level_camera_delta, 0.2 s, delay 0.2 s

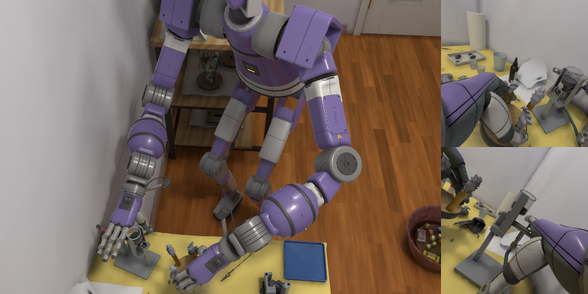R -260 1104 584, -10 87 -48, -26 -49 -83, 96, tips 47 -30 111, 26 149 89, 4 153 102, -18 145 97. L -99 1069 510, -57 74 37, 53 -2 85, 61, tips 15 -9 124, 20 -85 124, 4 -86 125, -12 -98 122. Base. Camera 1827, 0 76 65, 100 0 0

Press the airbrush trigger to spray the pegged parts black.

R501523504506500501500t500499499i500494508m500500500r500500501 L497506490499499498485t503463493i501520499m499510498r500509501 B500500500
